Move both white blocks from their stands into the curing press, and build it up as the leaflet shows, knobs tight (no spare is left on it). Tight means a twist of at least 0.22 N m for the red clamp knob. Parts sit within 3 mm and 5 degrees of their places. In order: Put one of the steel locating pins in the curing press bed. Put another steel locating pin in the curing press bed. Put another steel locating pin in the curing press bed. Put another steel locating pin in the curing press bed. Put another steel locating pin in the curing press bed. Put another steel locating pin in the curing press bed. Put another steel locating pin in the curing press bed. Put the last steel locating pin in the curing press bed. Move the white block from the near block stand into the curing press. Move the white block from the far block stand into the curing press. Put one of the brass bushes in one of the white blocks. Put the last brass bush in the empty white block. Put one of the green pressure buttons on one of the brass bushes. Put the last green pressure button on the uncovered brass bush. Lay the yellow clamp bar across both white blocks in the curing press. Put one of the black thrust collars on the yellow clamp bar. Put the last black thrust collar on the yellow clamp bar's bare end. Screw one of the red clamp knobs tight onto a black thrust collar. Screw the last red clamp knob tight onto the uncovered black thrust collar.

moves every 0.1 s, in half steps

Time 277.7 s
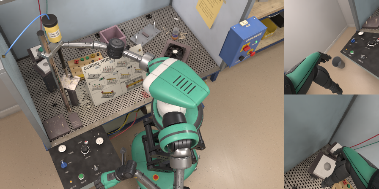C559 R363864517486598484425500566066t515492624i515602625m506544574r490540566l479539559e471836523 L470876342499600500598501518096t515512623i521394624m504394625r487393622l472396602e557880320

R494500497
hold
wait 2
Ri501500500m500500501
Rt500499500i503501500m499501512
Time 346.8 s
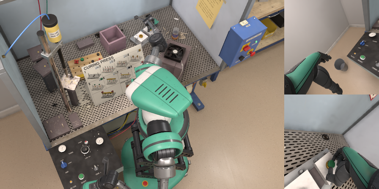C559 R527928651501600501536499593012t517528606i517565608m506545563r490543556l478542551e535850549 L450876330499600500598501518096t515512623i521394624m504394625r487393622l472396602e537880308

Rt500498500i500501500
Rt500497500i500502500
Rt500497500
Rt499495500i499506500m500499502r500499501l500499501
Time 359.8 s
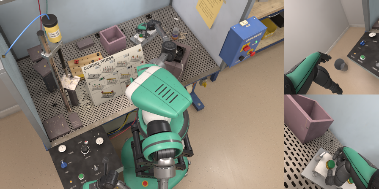C559 R509927633498600502424497565022t516522607i517572608m506544570r490541561l479539555e551858540 L450876330499600500598501518096t515512623i521394624m504394625r487393622l472396602e536880308

R500488500m500499504r500498504l500501503
R499476499
R497462494500498500500m500500501l500500503
R492450491500492500500m500500501r500501501
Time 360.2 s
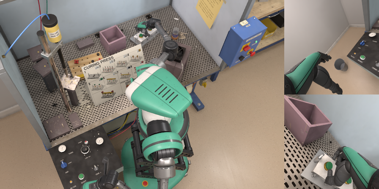C559 R509923632498600502424497565021t516522607i517572608m506543574r490539565l479540558e553856540 L450876330499600500598501518096t515512623i521394624m504394625r487393622l472396602e536880308

R479440479501480501500r500501501
R465436467503470503500r500501501
R457444458503464503500
R455456457503460503500
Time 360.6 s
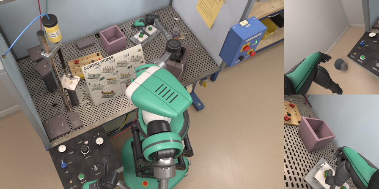C559 R502910626496600503412495547021t516521607i517572608m506543574r490540566l479539559e557852538 L450876330499600500598501518096t515512623i521394624m504394625r487393622l472396602e536880308

R452466457503460503500
R452472457503460503500e500496500
R454478456503460503500e497498503
R454480456503460503500e491500508
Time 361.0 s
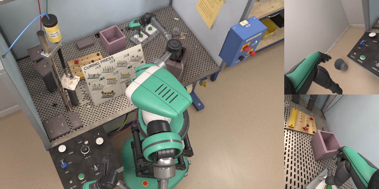C559 R493905617494600505402493520021t516521607i517572608m506543574r490540566l479539559e558851538 L450876330499600500598501518096t515512623i521394624m504394625r487393622l472396602e536880308

R454482456501460504500
R454486456500460503500
R455488457501460501500
R454490458503460503500
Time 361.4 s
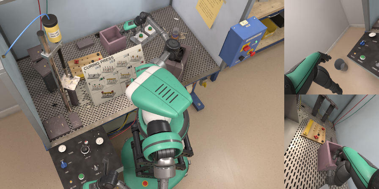C559 R483902608491599505401491492021t516521607i517572608m506543574r490540566l479539559e555852540 L450876330499600500598501518096t515512623i521394624m504394625r487393622l472396602e537880308

R452490457503460503500
R454492456503460503500
R455494457503460503500
R455496457503460503500
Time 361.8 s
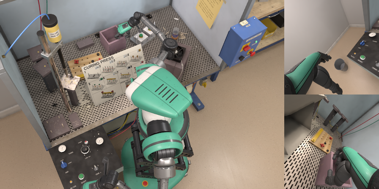C559 R475900600488599504406490468021t516521607i517572608m506543574r490540566l479539559e551853542 L450876330499600500598501518096t515512623i521394624m504394625r487393622l472396602e536880308

R454498458503460503500
R452498457503460503500
R454500456503462503500
R454500456501462501500
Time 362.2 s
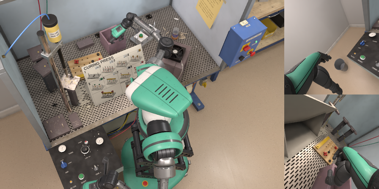C559 R464900590485599503420489440021t516521607i517572608m506543574r490540566l479539559e545854544 L450876330499600500598501518096t515512623i521394624m504394625r487393622l472396602e536880308

R455502457501460501500
R454504458503460503500
R455506457503460503500
R455506457503460503500
